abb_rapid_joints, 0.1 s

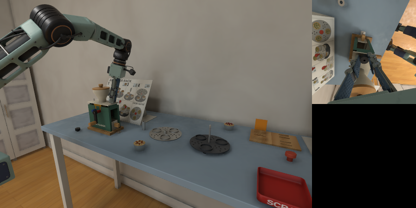R joints 45 49 56 68 -24 87 -108, 572 -93 192, -11 24 -96, -92 -39 1, 25. Torso joints 348. Base. Camera -80 -693 373, 86 45 -25, 46 -89 -2
MoveAbsJ [44.8,48.6,56.1,68.3,-24.3,86.5,-107.9], vmax, fine, tool0;
g_MoveTo 24.8;
Set_torso [347.9];
Set_base [0.0,0.0,0.0];

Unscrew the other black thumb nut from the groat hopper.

MoveAbsJ [41.2,52.2,57.9,62.9,-29.9,93.6,-126.9], vmax, fine, tool0;
g_MoveTo 20.0;
Set_base [-0.1,-0.1,0.0];
